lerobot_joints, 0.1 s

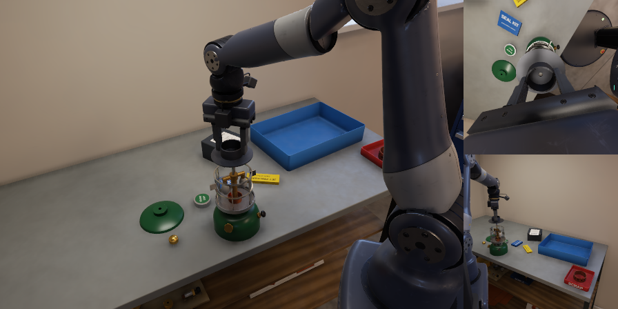R joints 24 27 84 0 70 -111, 462 -181 268, 0 0 -100, -100 6 0, 54. Torso joints 543. Base. Camera 232 449 710, 28 -77 -57, -95 -31 -6
{"j1.pos": 24.3, "j2.pos": 26.6, "j3.pos": 83.8, "j4.pos": 0.0, "j5.pos": 69.7, "j6.pos": -110.8, "grip.pos": 49, "t1.pos": 543.5, "forward.pos": 0.0, "left.pos": 0.0, "turn_left.pos": 0.0}

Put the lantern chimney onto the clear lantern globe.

{"j1.pos": 24.3, "j2.pos": 27.1, "j3.pos": 84.1, "j4.pos": 0.0, "j5.pos": 68.9, "j6.pos": -110.8, "grip.pos": 45, "t1.pos": 543.5, "forward.pos": 0.1, "left.pos": 0.2, "turn_left.pos": 0.0}
